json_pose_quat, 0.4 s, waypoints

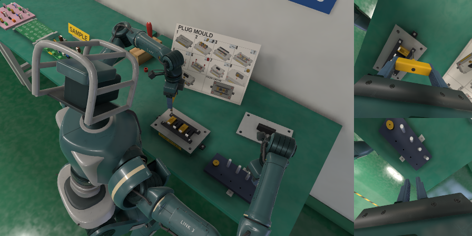R 380 -401 182, -1 0 -100, 97 -24 0, 16. L 365 73 153, 0 1 -100, 78 63 0, 76. Base. Camera -48 -517 944, 37 49 -79, 82 -57 2
{"right": {"position": [0.380, -0.401, 0.182], "rotation": [0.000, -0.788, -0.616, 0.004], "gripper": 0.016}, "left": {"position": [0.365, 0.073, 0.153], "rotation": [0.001, -0.432, -0.902, -0.003], "gripper": 0.076}, "base": [0.000, 0.000, 0.000]}

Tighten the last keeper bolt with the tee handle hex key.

{"right": {"position": [0.381, -0.401, 0.182], "rotation": [0.001, -0.788, -0.616, 0.004]}, "left": {"position": [0.365, 0.073, 0.140], "rotation": [0.002, -0.512, -0.859, 0.002], "gripper": 0.066}}
